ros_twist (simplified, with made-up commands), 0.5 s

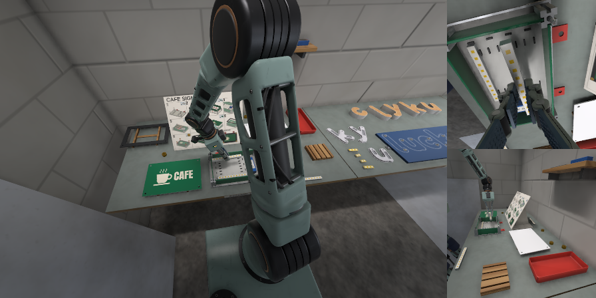R 433 46 100, 2 -38 -92, 100 5 0, 13. Base. Head -8 50. Camera -4 123 691, 63 -9 -77, -15 -99 0

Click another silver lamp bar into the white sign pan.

twist: {linear: {x: -0.006, y: -0.032, z: -0.032}, angular: {x: -0.01, y: 0.00, z: -0.09}}
gripper: {position: 0.000}
cmd_vel: {linear: {x: 0.000, y: 0.000}, angular: {z: 0.000}}
head: {pan: 0.00, tilt: 0.00}
